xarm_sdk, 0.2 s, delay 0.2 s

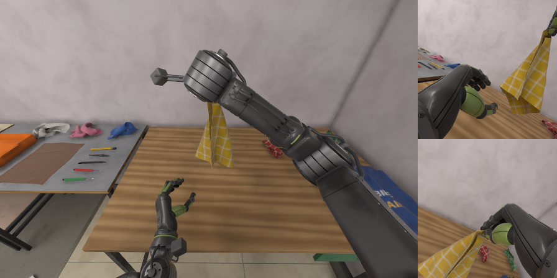R 584 -17 1218, 50 -9 -86, 85 -17 51, 0, tips 14 46 124, 23 55 127, 4 44 123, -12 47 121, -28 49 109. L 446 76 966, 82 -52 -23, -56 -70 -44, 43, tips 15 -18 124, 21 -76 125, 4 -76 125, -13 -77 122, -28 -79 109. Base. Head 0 36. Camera 126 1 1410, 80 0 -60, 0 -100 0
right.set_servo_cartesian([583.9, -17.3, 1218.5, 149.6, -0.3, 79.1])
right.set_gripper_position(0)
right.move_thumb(13.6, 46.3, 124.1)
right.move_index(22.6, 55.2, 127.0)
right.move_middle(3.7, 44.1, 123.1)
right.move_ring(-12.1, 46.9, 121.3)
right.move_little(-28.0, 48.8, 109.2)
left.set_servo_cartesian([445.7, 75.8, 966.0, -117.6, -60.0, -97.8])
left.set_gripper_position(383)
left.move_thumb(15.0, -17.7, 124.1)
left.move_index(21.1, -75.9, 125.2)
left.move_middle(4.0, -76.1, 124.8)
left.move_ring(-12.5, -77.0, 121.8)
left.move_little(-27.6, -79.1, 109.3)
base.move(0.0, 0.0, 0.0)
head.move(0.0, 36.1)

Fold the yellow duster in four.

right.set_servo_cartesian([586.3, -1.0, 1218.2, 149.5, -0.1, 74.8])
right.move_thumb(21.2, 85.6, 100.0)
right.move_index(18.6, 27.4, 113.5)
right.move_middle(5.4, 37.7, 119.3)
right.move_ring(-12.1, 47.0, 121.4)
right.move_little(-27.9, 49.5, 109.2)
left.set_servo_cartesian([449.3, 72.9, 965.6, -117.7, -72.7, -91.4])
left.set_gripper_position(386)
left.move_thumb(15.3, -17.1, 123.8)
left.move_index(21.2, -76.0, 125.2)
left.move_middle(4.0, -76.2, 124.8)
left.move_ring(-12.6, -76.8, 121.8)
left.move_little(-27.6, -79.0, 109.3)
head.move(-0.1, 36.1)
